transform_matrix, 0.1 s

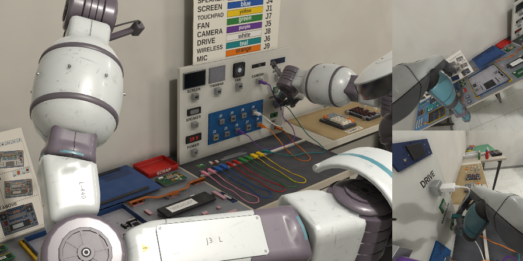R 1037 -640 137, 63 -1 -77, -10 -99 -7, 0, tips 21 45 132, 27 72 135, 9 56 79. L 606 461 483, 0 0 -100, -100 0 0, 119, tips 21 14 152, 30 -130 154, 6 -130 154. Base. Camera -397 959 887, 72 -58 -38, -63 -78 1
right matrix: 0.766 -0.100 0.635 1.037 -0.124 -0.992 -0.007 -0.640 0.630 -0.073 -0.773 0.137; gripper: 0.000; thumb: 0.021 0.045 0.132; index: 0.027 0.072 0.135; middle: 0.009 0.056 0.079
left matrix: 0.000 -1.000 0.002 0.606 -1.000 0.000 -0.001 0.461 0.001 -0.002 -1.000 0.483; gripper: 0.119; thumb: 0.021 0.014 0.152; index: 0.030 -0.130 0.154; middle: 0.006 -0.130 0.154
base: 0.000 0.000 0.000

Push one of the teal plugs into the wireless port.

right matrix: 0.769 -0.148 0.622 1.044 -0.157 -0.987 -0.041 -0.638 0.620 -0.066 -0.782 0.135; thumb: 0.027 0.063 0.123; index: 0.031 0.053 0.125
left matrix: 0.000 -1.000 0.000 0.609 -1.000 0.000 0.000 0.461 0.000 0.000 -1.000 0.482
